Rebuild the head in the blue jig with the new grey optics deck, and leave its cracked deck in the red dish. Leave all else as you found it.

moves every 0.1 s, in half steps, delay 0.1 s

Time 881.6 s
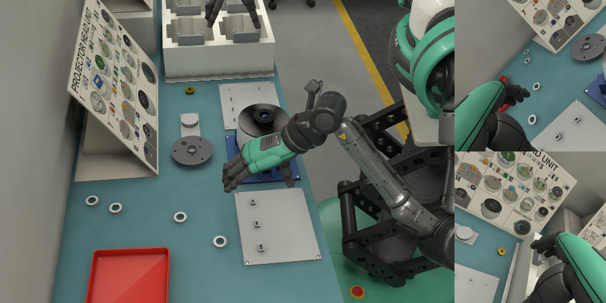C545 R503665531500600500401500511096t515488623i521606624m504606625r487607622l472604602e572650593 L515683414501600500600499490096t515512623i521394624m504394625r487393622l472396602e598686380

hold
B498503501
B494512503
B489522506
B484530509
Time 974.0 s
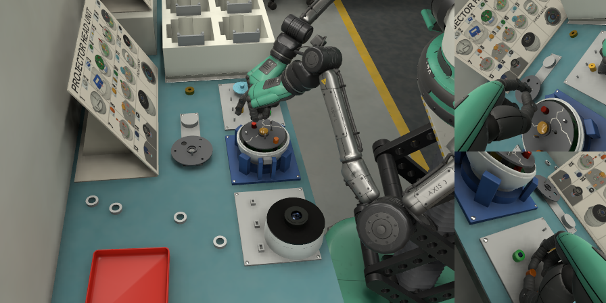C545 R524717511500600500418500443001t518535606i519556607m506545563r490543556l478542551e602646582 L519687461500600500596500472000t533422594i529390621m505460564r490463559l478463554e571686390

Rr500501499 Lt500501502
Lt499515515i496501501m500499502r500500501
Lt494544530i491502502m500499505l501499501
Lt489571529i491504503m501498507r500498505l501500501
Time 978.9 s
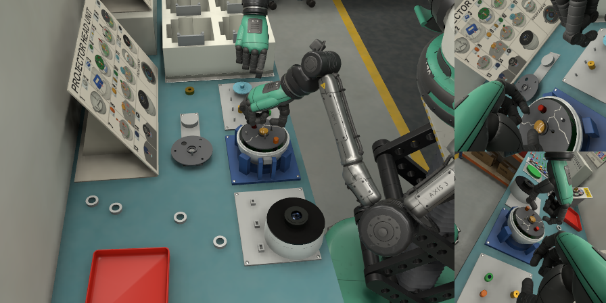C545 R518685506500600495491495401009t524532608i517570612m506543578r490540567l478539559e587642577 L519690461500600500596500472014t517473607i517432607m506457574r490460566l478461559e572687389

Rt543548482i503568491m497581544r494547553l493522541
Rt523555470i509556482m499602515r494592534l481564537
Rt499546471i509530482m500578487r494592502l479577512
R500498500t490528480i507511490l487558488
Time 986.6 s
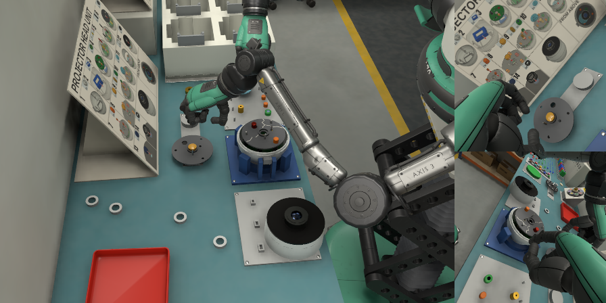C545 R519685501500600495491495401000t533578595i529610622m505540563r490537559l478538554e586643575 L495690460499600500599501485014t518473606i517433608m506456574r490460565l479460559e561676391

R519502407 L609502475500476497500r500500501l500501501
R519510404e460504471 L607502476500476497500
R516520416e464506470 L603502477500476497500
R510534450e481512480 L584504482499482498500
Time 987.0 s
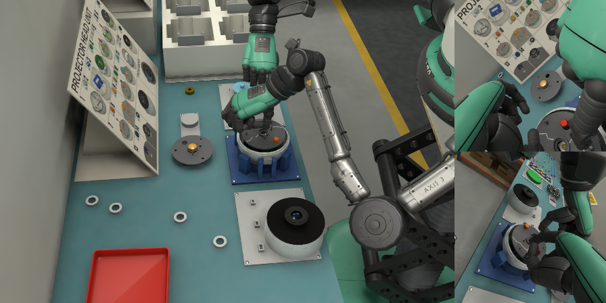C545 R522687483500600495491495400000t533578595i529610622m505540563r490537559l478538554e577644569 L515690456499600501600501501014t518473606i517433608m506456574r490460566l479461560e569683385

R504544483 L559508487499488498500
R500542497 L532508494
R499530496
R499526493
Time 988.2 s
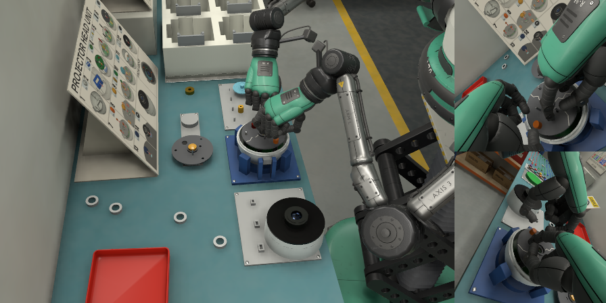C545 R523696478499599489491489401000t533578595i530609622m505540563r490537559l478538554e578649568 L527691454500600500600500508014t518473606i517433608m506456574r490460566l479461560e572685384

L492502494
hold
Ri496503499
R502526493
hold
L496506495
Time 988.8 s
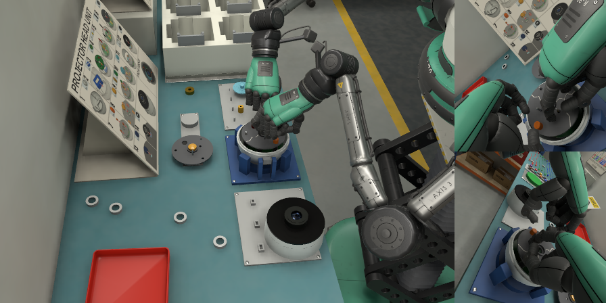C545 R523696478500599489492489401000t533578595i529609621m505540563r490537559l478538554e578649568 L526691453500600500600500508014t518473606i517433608m506456574r490460566l479461560e572685384

L496518495
L496528495
Ri496503500 L496530495
L496526495
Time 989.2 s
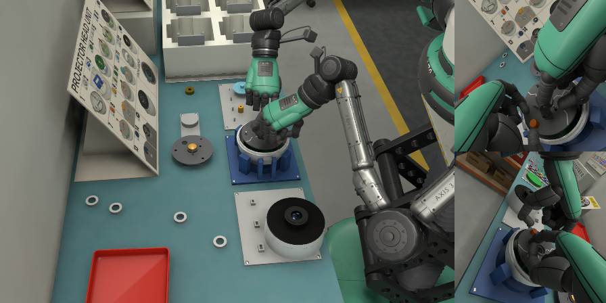C545 R523696478500599489492489401000t533578595i529609621m505540563r490537559l478538554e578649568 L526696453500600500600500508014t518473606i517433608m506456574r490460566l479461560e574686382

hold
Ri496504499
Ri497505498
hold
Lt500495500i501505500
hold
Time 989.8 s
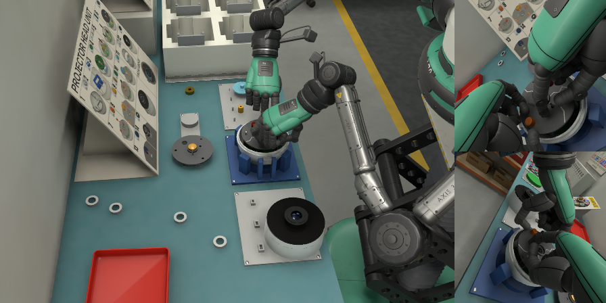C545 R523696478500599489492489401000t533578595i529609622m505540563r490537559l478538554e578649568 L526698453500600500600500508014t518473606i517433608m506456574r490460566l479461560e575686382

Ri497505498 Li501505500
Li501505500
Li500505500
Ri496505498 Lt500498500i500505500
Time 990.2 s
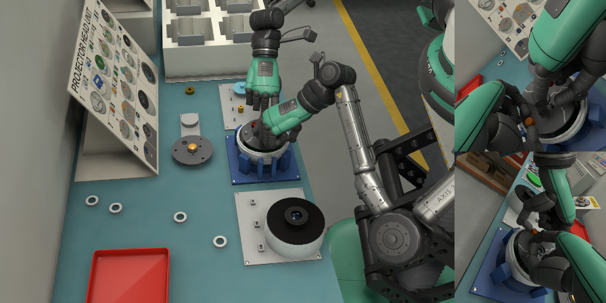C545 R523696478500599489492489401000t533578595i529609621m505540563r490537559l478538554e578649568 L526697453500600500600500508005t518468606i519441608m506456574r490460566l479461560e575686382

Lt500497500i500505500
Ri496505499 Lt500496500i500501500
Lt500500499i501502499
Ri496504499 Lt501494496i502508495m500500498r500500498l500500498
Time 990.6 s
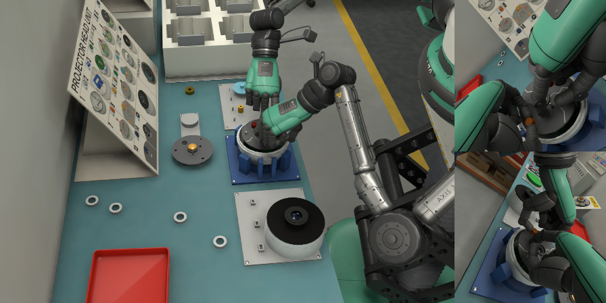C545 R523696478500599489492489401000t533578595i529609621m505540563r490537559l478538554e578649568 L526697453500600500600500508002t518466607i518442609m506456574r490460566l479461560e575686382

Ri497505498 Lt501488492i503514491m500500497r500500497l501500497
Ri497506498 Lt502484491i503516489m500500497
Lt501486493i503515491m500500497r500500497l501499497
L499494496m500500497r500500497
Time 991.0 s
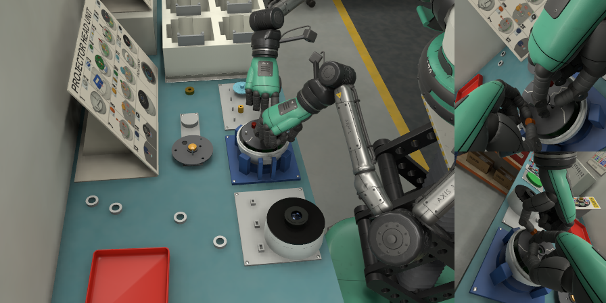C545 R523696478500599489492489401000t533578595i529609622m505540563r490537559l478538554e578649568 L526698453500600500600500508001t518465606i518443608m506456571r490460563l479461557e575686382

L497490497t501492496i502511494m500500497l501500498
Ri497506498 L496486495i502510494m500500497r500500497l500500498
Ri496507497 L498482494t501490495i503512492m500500497l500500498
L499482496t501488493i503513491m500500497r500499497l500500498
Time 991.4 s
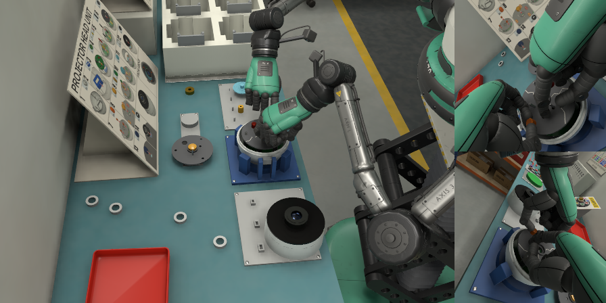C545 R523696478500599489492489401000t533578595i528611621m505540563r490537559l478538554e578649568 L526696453500600500600500508000t518465607i518444609m506456567r490460560l479460554e574686383

Ri498502499 L497486497t501487492i503514490m500500497l500499498
Ri499500500 Lt501489495i502510495r500499498
Ri499497502 Lt499503502i499498503m500500504r500500503l500500503
Ri499495503 L499502498t499499503i499500503m500500510r500501509l500502508
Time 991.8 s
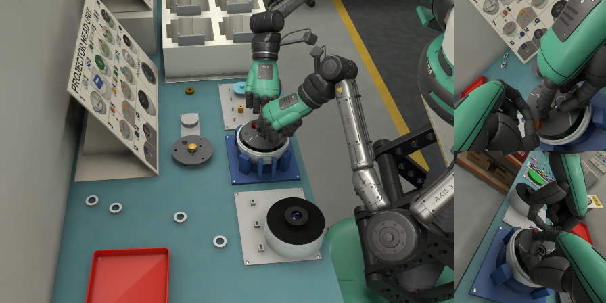C545 R523697477499600491491491401000t533578595i527620617m505540563r490537559l478538554e577649568 L526693453499600500600501508000t518460605i520450606m507456564r490459557l479459552e573686383

Ri500493504 Lt500497502
Ri500492503
Ri500490504 Lt501496497i501505497r500499501l500499501
Ri501490504 Lt500498498i501504498m500500497r500500497l501499498
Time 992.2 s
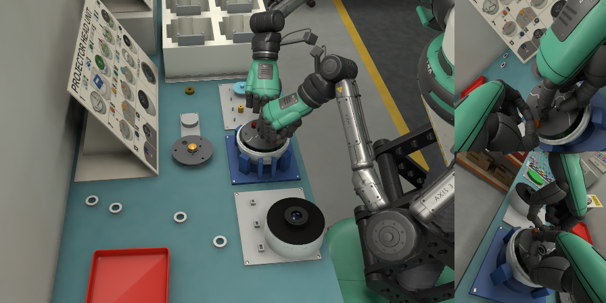C545 R523697477499600491491491401000t533578595i527619617m505540563r490537559l478538554e577649568 L526693453500600500600500508000t518460608i519448609m507456574r490460566l478461560e573686383

Ri501490504 Lt500498498
R499500498500500500500i501488505 Lm500500497r500500497l501500497
Ri501487505 Lm500500497r500499498
Ri501489504 Li500502498r500499498l500500498
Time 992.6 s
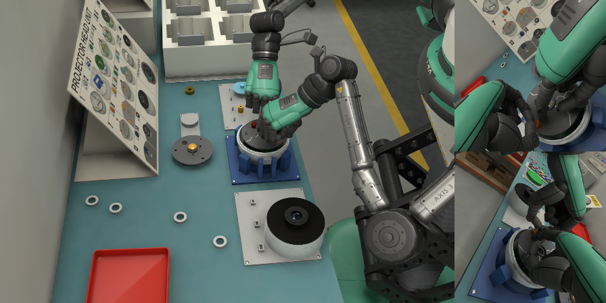C545 R523697476499599488491488401000t533578595i529613620m505540563r490537559l478538554e578649568 L526694452500600500600500508000t518460607i519449608m507456571r490460563l479461557e573686383

Ri500489504 Ll500499498
R501506504i499489504 Lt500498498r499499499
Ri499489504
Ri499488504
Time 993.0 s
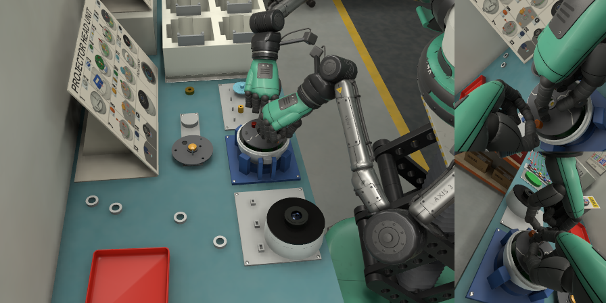C545 R522696476499599489491489401000t533578595i529611621m505540563r490537559l478538554e577649568 L526693452500600500600500508000t517460606i519449608m507456569r490459561l479460555e573686383

Li500501499
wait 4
Lt500499499
Lt500502500i500498500m500500501r500500501l500501501
Lt500507500i499491500m500501503r500500502l501501503
Lt500511501i498487501m499500505r500499503l500501504
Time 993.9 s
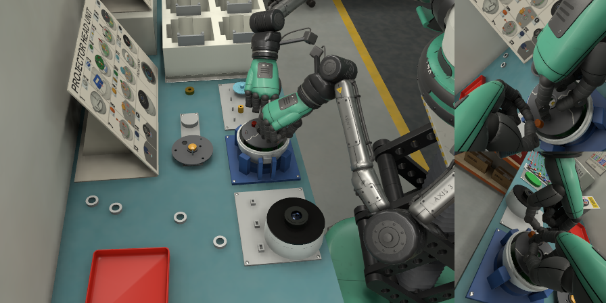C545 R522696476499599489491489401000t533578595i529610621m505540563r490537559l478538554e577649568 L526694452500600500600500508000t517461606i519448607m507456569r490459561l479460555e573686383

Ri499490503 Li498488500m499501503r500500502
Lm500500502r500500502
R501508504 L498498501m500500501
R502500509507500499500 L500490503r500501501
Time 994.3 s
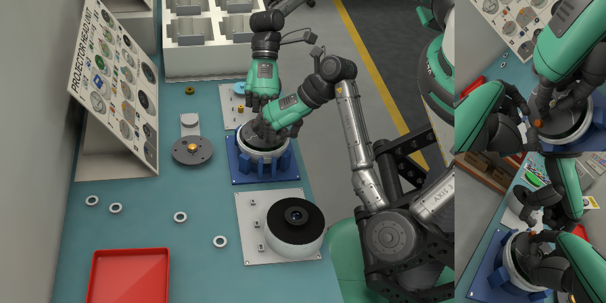C545 R523696476499599489491489401000t533578595i529610621m505540563r490537559l478538554e577649568 L526694452500600500600500508011t517471607i517434608m506457573r490459564l478461559e573686383

R502490514512500498500 L501482504r500501501
R501482517513498500500i499491503 L501486504500498500500t500499500
R502480514511498501500
R502486509507500499500i500502500
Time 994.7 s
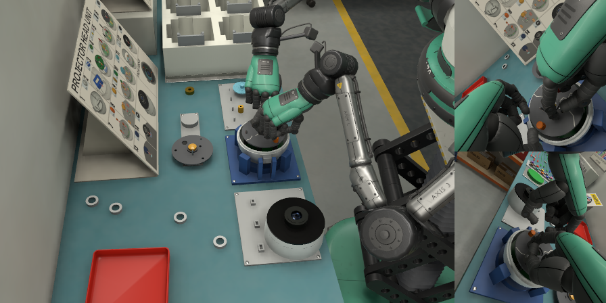C545 R523693479500600496491496400000t533578595i528601624m505540563r490537559l478538554e577646568 L526691453500600500600500509011t517471607i517434607m506457574r490460566l478461559e572685385

Ri500502500
Ri500506498
Ri500507497
Ri501506497
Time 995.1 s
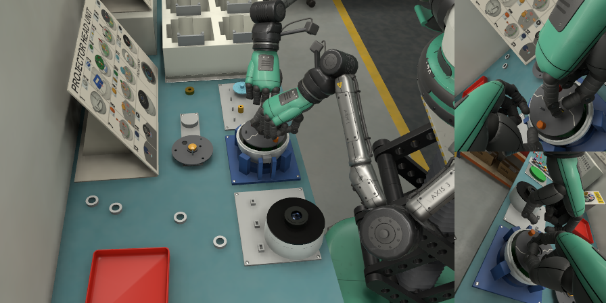C545 R523692480500600497491497400000t533578595i528605623m505540563r490537559l478538554e577646568 L526691453500600500600500509010t517471607i517434607m506457574r490460566l478461559e572685385

hold
L501500502
L503500503
hold
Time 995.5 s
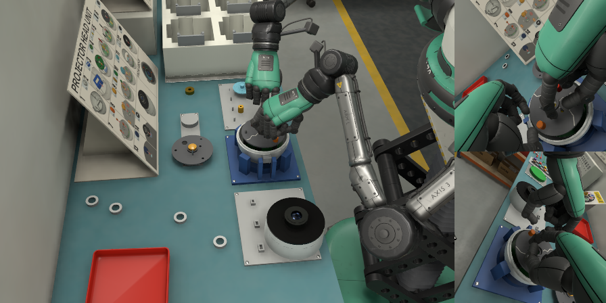C545 R523692480500600497491497400000t533578595i529609621m505540563r490537559l478538554e577646568 L526691453500600500600500509010t517471607i517434607m506457574r490460566l478461559e572685385

hold
R500506497498500501500
R501514494496500501500
R502520493
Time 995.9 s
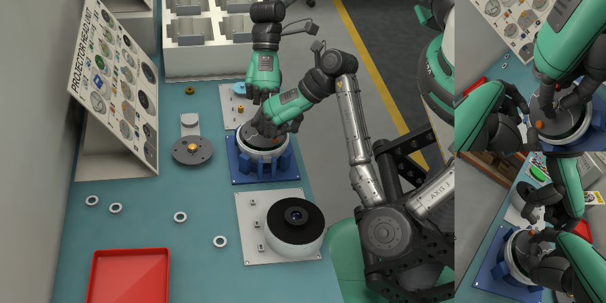C545 R523693479500600496491496400000t533578595i529609621m505540563r490537559l478538554e577647568 L526691454500600500600500509010t517471607i517434607m506457574r490460566l478461559e572685385

R501522492
R501524492
R501530494
R502528496i499498501
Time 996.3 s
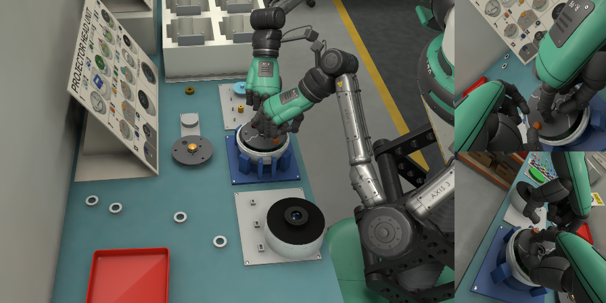C545 R523696478499600493491493401000t533578595i530612620m505540563r490537559l478538554e577649568 L526691454500600500600500509010t517471607i517434607m506457574r490460566l478461559e572685385

Ri498495503
hold
R500522497
L497502497
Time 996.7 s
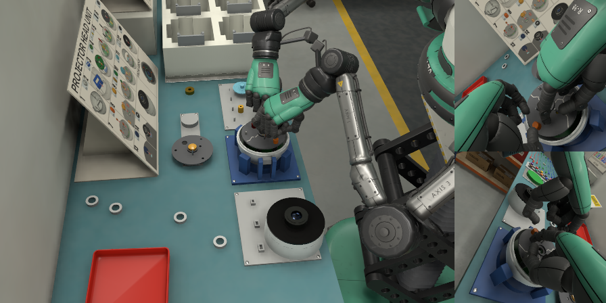C545 R523697477499599490491490401000t533578595i530614620m505540563r490537559l478538554e578649568 L526691454500600500600500509010t517471607i517434607m506457574r490460566l478461559e572685385

Ri498493503 L496514495
L494526492
Ri497492503 L495530494500502497500
Ri497491504 L496528495
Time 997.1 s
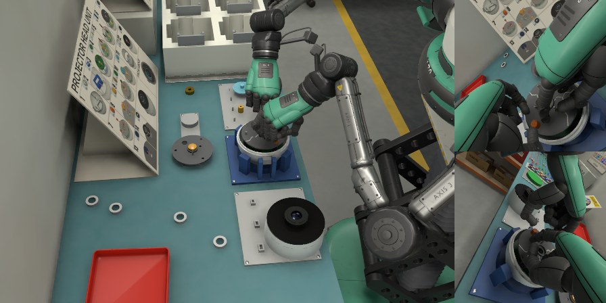C545 R523697477499599490491490401000t533578595i530613620m505540563r490537559l478538554e578649568 L526695453500600500600500509010t517471607i517434607m506457574r490460566l478461559e574686383

Ri497491504 L497518497500500500500
Ri497490504
Ri497492503
hold
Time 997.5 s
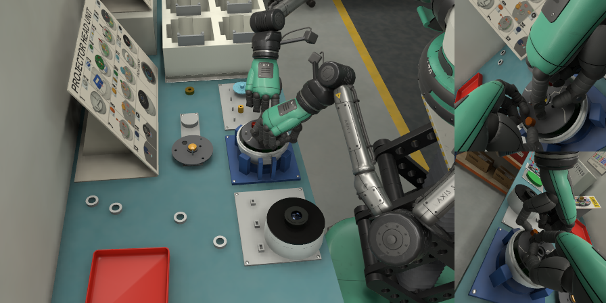C545 R523696477499599489491489401000t533578595i529612621m505540563r490537559l478538554e578649568 L526698453500600500600500508010t517471607i517434607m506457574r490460566l478461559e575687383

Ri497491503
hold
Ri497490503 L496500498
Ri497489504 L494500499
hold
Ri497488504 L496502498
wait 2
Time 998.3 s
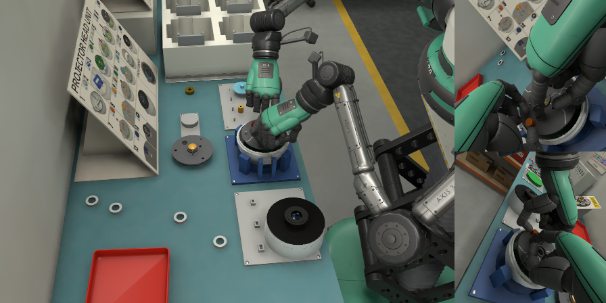C545 R523696477499599489491489401000t533578595i529612621m505540563r490537559l478538554e577649568 L525698453500600500600500508010t517471607i517434607m506457574r490460566l478461559e575687383

Ri497487504 Lt500496500i500504501
hold
Li500504500
Lt500503500i501505500
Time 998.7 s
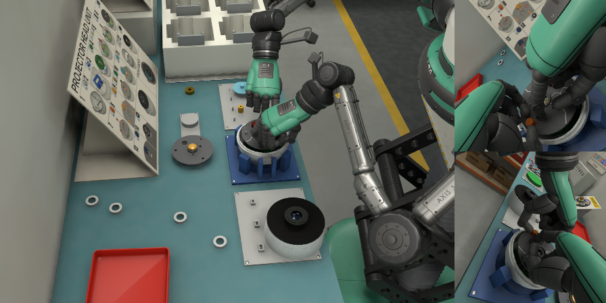C545 R523696477499599489491489401000t533578595i529611621m505540563r490537559l478538554e577649568 L525698453500600500600500508006t517468607i518437608m506457574r490460566l478461559e575687383

R500524503513500500500i497487504 Li501505499
Li501505500
Li500505500
Ri498486504 Li500504500
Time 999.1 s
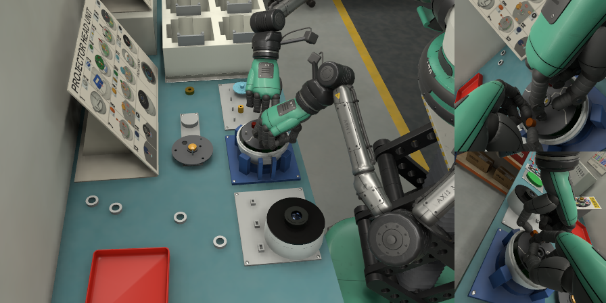C545 R523696476499599489492489401000t533578595i529611621m505540563r490537559l478538554e577649568 L525698453500600500600500508006t517471607i519443608m506457574r490460566l478461559e575687383

Li500505500
Lt501497498i501502498
Lt501491496i502507495m500500498r500500498l501500499
Lt502484493i503513490m500500497r500500497l501500497
Ri497486505 Lt502482491i503516488m500500497
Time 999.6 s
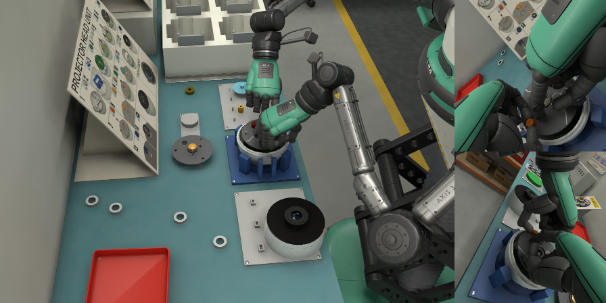C545 R523696476499599489492489401000t533578595i529611621m505540563r490537559l478538554e577649568 L525698452500600500600500508002t518468605i519445608m506457573r490460565l479461559e575687383

Ri497485505 Li503517487m500500497r500500497
L497498500t502482490i504520486m500500497r500500497l501499498
L497494500m500500497l501499498
L497490500m500500497r500500497l500499498
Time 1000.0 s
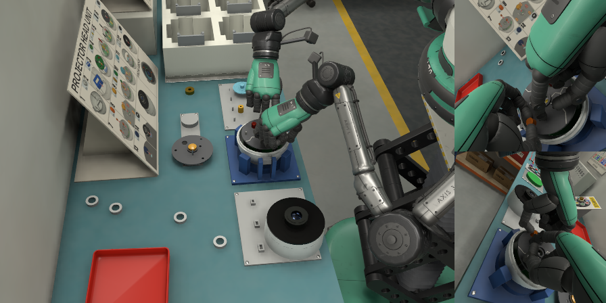C545 R523696476499599489492489401000t533578595i529610621m505540563r490537559l478538554e578649568 L525697453500600500600500508000t518466606i519445609m506457569r490460561l479460555e575687383

L497486500
Ri497486504 L499484498m500500497r500499497l500500498
L499490498
L497490500m500499497r500499498l500499498
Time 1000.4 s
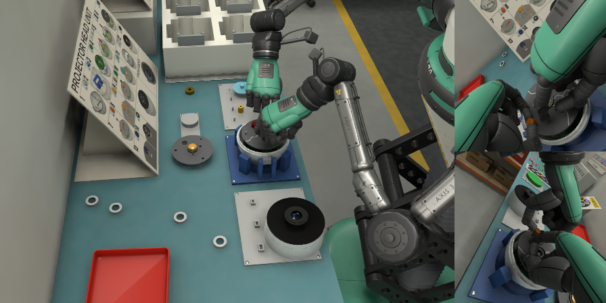C545 R523696476499599489492489401000t533578595i529610621m505540563r490537559l478538554e577649568 L526695453500600500600500508000t519466606i519445609m506457565r490459558l479460553e574686384

Ri498485504 L497490500
L497492500
Li505520484m500499499r500499499l500499499
hold
